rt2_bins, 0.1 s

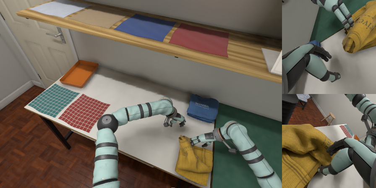R 547 -45 898, -2 8 -100, -27 96 8, 45, tips 13 11 105, 18 68 105, 3 68 105. L 614 93 904, 0 0 -100, -47 89 0, 46, tips 12 -10 104, 18 -68 105, 3 -68 105. Base. Camera 119 157 1641, 64 22 -74, 37 -93 5

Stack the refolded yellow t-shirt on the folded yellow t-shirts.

0 128 129 124 129 128 132 112 128 128 128 128 128 128 128 128 128 128 128 128 128 128 128 109 128 128 128 128 128 128 128 128 128 128 128 128
